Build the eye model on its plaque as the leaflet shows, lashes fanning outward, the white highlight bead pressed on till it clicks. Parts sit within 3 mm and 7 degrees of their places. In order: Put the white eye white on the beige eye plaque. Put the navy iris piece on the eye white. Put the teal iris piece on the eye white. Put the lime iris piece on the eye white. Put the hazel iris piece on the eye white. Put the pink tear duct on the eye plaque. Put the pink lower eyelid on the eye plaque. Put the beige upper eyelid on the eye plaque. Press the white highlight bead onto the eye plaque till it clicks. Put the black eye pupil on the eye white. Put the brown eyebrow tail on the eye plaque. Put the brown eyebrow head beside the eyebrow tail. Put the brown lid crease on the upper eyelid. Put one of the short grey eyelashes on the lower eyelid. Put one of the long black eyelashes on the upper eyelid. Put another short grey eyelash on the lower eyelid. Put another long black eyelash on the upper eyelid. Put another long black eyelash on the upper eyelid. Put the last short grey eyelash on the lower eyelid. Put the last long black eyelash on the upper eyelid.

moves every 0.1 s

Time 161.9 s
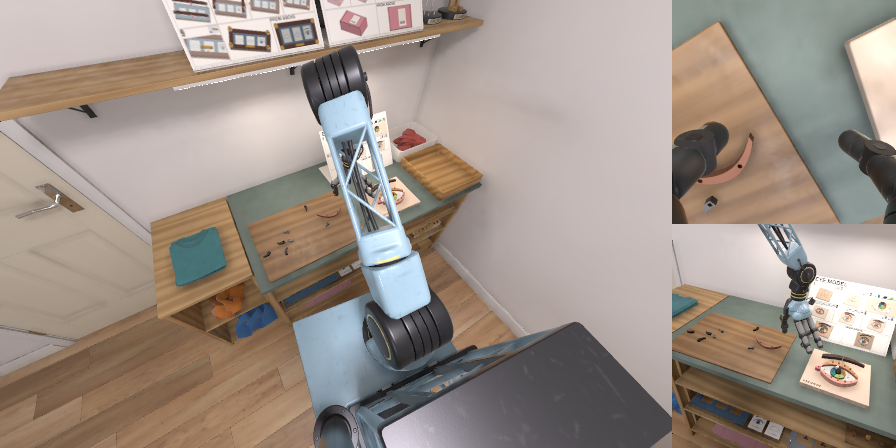C554 R524701447502600501600498497095t500440676i530624657m500559678r470624658e507547368

R450499470499472501500t500488500m500511500
R455501473499475501500t500487500m500512500
R465505479499480501500t500488500m500512500
R476510485499486501500t500488500m500511500
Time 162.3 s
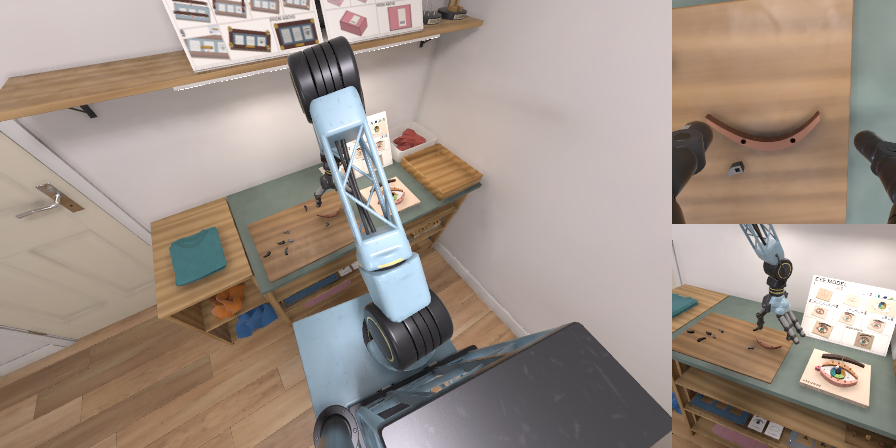C554 R503702434501600500593499538128t500424677i530624657m500575678r470624658e502542362

R486511492500492501500t500491499
R494509497
Rt500498500
hold
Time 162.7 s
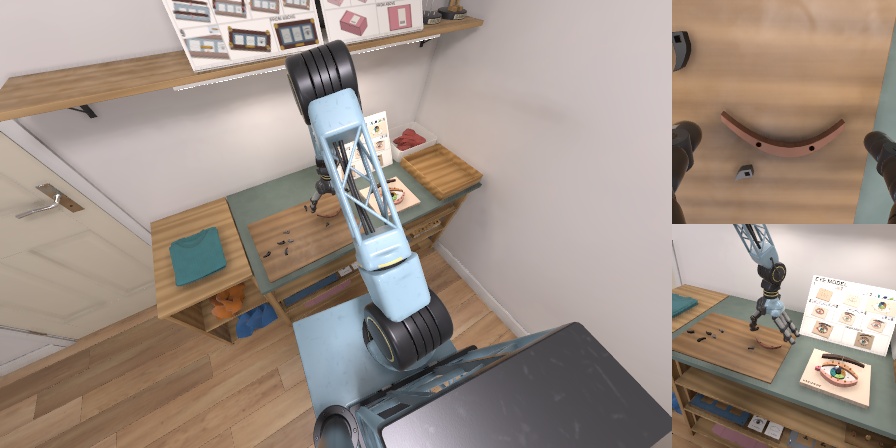C554 R499705432500600500590500544143t500416676i530624657m500582678r470624658e502544363

hold
R500500500
hold
R500501500
R500503499
R500508499500501500500
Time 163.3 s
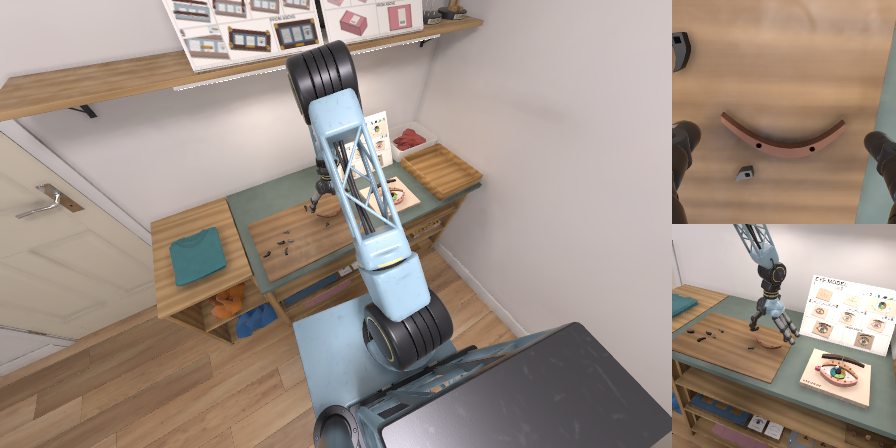C554 R499706432500600500590500544143t500415676i530624657m500582678r470624658e502544363

R500513499
R500516500
R500517500
R500515500
